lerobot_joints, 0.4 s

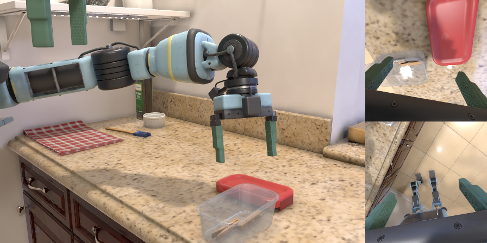R joints 161 24 -91 85 -50 109 -113, 425 -106 349, 0 0 -100, 0 -100 0, 110. L joints 128 13 -94 39 -72 86 -40, 696 136 115, 9 -24 -97, 92 39 -2, 110. Torso joints 398. Camera 591 -547 347, -4 97 -23, 100 4 0
{"right_j1.pos": 161.3, "right_j2.pos": 23.9, "right_j3.pos": -90.9, "right_j4.pos": 84.6, "right_j5.pos": -50.1, "right_j6.pos": 109.1, "right_j7.pos": -112.7, "right_grip.pos": 100, "left_j1.pos": 127.6, "left_j2.pos": 12.7, "left_j3.pos": -93.5, "left_j4.pos": 39.1, "left_j5.pos": -72.4, "left_j6.pos": 86.1, "left_j7.pos": -40.4, "left_grip.pos": 100, "t1.pos": 398.1}

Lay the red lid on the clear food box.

{"right_j1.pos": 161.3, "right_j2.pos": 23.9, "right_j3.pos": -90.9, "right_j4.pos": 84.6, "right_j5.pos": -50.1, "right_j6.pos": 109.1, "right_j7.pos": -112.7, "right_grip.pos": 100, "left_j1.pos": 127.9, "left_j2.pos": 25.5, "left_j3.pos": -95.3, "left_j4.pos": 54.1, "left_j5.pos": -72.6, "left_j6.pos": 69.8, "left_j7.pos": -18.6, "left_grip.pos": 100, "t1.pos": 397.9}
